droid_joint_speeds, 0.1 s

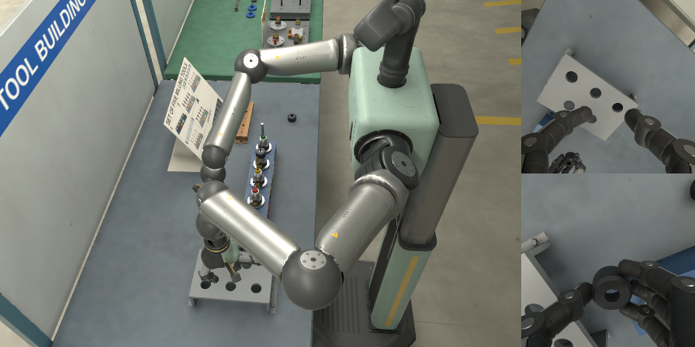R joints 92 -6 -124 74 -56 11 -76, 524 55 130, 0 2 -100, -37 -93 -1, 33, tips 0 -23 144, 23 19 145, 0 28 147, -23 17 145. L joints 121 63 -123 118 -79 10 -7, 452 351 315, 1 0 -100, 85 52 1, 32, tips 0 26 145, 23 -103 129, 0 -24 146, -23 -102 129. Torso joints 895. Base. Camera 259 891 1346, 9 -65 -75, -99 -9 -5

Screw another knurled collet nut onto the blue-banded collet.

[0.48, 0.07, -0.15, 0.63, 0.24, 0.18, -1.37, 0.86, 0.000, 0.000, 0.000, 0.000, 0.000, 0.000, 0.000, 0.000, 0.000, 0.000, 0.000, 0.000, 0.00, 0.00, 0.00, 0.00, 0.00, 0.00, 0.00, 0.74, 0.000, 0.000, 0.000, 0.000, 0.000, 0.000, 0.000, 0.000, 0.000, 0.000, 0.000, 0.000, 0.000, 0.000, 0.000, 0.00]
